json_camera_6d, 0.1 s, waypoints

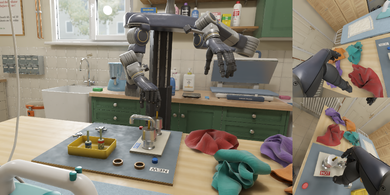R 15 42 899, -3 98 18, 81 13 -57, 44, tips 15 7 124, 15 89 125, 6 44 75, -10 40 66, -22 39 59. L 266 -95 779, -3 98 19, -28 -19 94, 96, tips 15 12 123, 21 -106 124, 4 -106 125, -13 -107 122, -28 -104 102. Base. Camera 352, 3 -98 -18
{"right": {"position": [0.015, 0.042, 0.899], "rotation": [0.585, -0.127, 0.801, 0.810, 0.126, -0.572], "gripper": 0.044, "thumb": [0.015, 0.007, 0.124], "index": [0.015, 0.089, 0.125], "middle": [0.006, 0.044, 0.075], "ring": [-0.010, 0.040, 0.066], "little": [-0.022, 0.039, 0.059]}, "left": {"position": [0.266, -0.095, 0.779], "rotation": [-0.959, 0.028, -0.281, -0.281, -0.185, 0.942], "gripper": 0.096, "thumb": [0.015, 0.012, 0.123], "index": [0.021, -0.106, 0.124], "middle": [0.004, -0.106, 0.125], "ring": [-0.013, -0.107, 0.122], "little": [-0.028, -0.104, 0.102]}, "base": [0.000, 0.000, 0.000]}

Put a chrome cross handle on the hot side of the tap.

{"right": {"position": [-0.054, 0.047, 0.910], "rotation": [0.614, -0.124, 0.780, 0.789, 0.133, -0.600], "gripper": 0.024, "thumb": [0.015, 0.021, 0.125], "index": [0.015, 0.074, 0.125], "middle": [0.006, 0.044, 0.076], "ring": [-0.010, 0.041, 0.066], "little": [-0.021, 0.039, 0.059]}, "left": {"position": [0.265, -0.095, 0.779], "rotation": [-0.959, 0.028, -0.281, -0.281, -0.184, 0.942], "gripper": 0.096, "thumb": [0.015, 0.012, 0.123], "index": [0.021, -0.106, 0.124], "middle": [0.004, -0.106, 0.125], "ring": [-0.013, -0.107, 0.122], "little": [-0.028, -0.104, 0.102]}, "base": [0.000, 0.000, 0.000]}
